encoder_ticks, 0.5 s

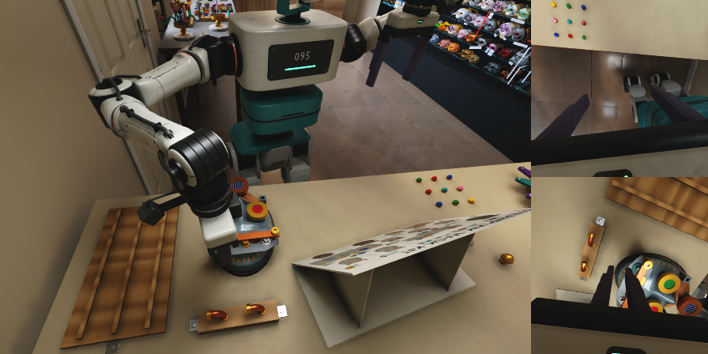R joints 89 52 -80 78 90 -98 117, 530 -350 138, 0 5 -100, -100 2 1, 24. L joints 154 60 -109 127 -43 102 -114, 260 240 314, 0 0 -100, 0 -100 0, 128. Torso joints 382. Base. Camera 791 -383 610, -65 29 -70, 38 93 4
3066,2640,1139,2939,3074,928,3382,24,3800,2734,805,3493,1554,3206,755,128,382,0,0,2048

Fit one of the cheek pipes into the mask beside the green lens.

3030,2486,1136,2576,3023,997,3294,24,3800,2734,805,3493,1555,3206,755,128,382,0,0,2048
